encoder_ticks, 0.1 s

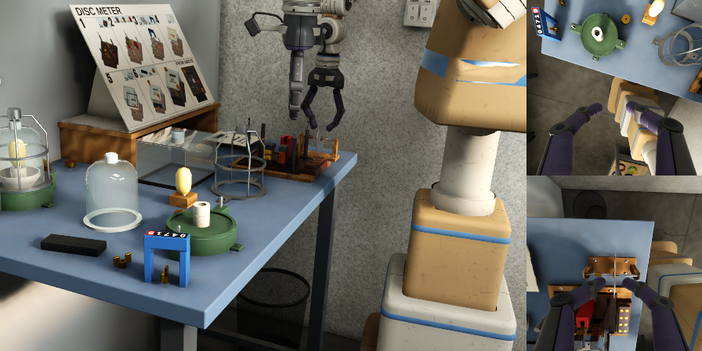R joints 106 35 -125 115 -61 1 -6, 346 -263 88, 0 0 -100, -99 12 0, 24, tips 0 -21 146, 0 20 147. L joints 131 39 -117 129 -70 23 -79, 310 261 230, 0 0 -100, 24 -97 0, 34, tips 0 26 146, 0 -25 146. Torso joints 562. Base. Camera 115 1171 413, 24 -92 -31, -96 -27 5
3258,2441,629,3357,1350,2061,1975,24,0,-21,146,0,20,147,3535,2491,716,3521,1248,2310,1149,34,0,26,146,0,-25,146,562,0,0,2048

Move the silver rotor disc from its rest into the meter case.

3258,2441,629,3358,1350,2061,1975,16,0,-17,146,0,15,147,3535,2490,715,3520,1248,2310,1149,34,0,25,146,0,-25,146,562,0,0,2048
